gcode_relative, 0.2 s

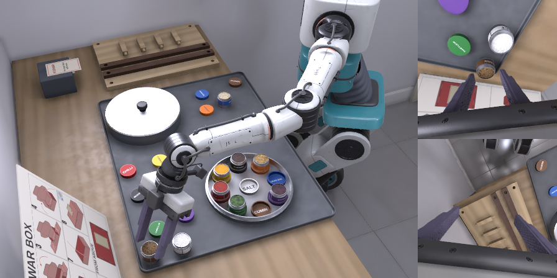R 514 -107 253, 0 0 -100, 0 100 0, 128. L 394 836 58, 22 40 -89, -87 49 1, 58. Base. Camera 100 1378 983, 19 -69 -69, -97 -25 -1

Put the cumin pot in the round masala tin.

T2 G91 G1 X1.0 Y-0.2 Z-10.6 A0.1 B-0.2 C0.0 S58.2
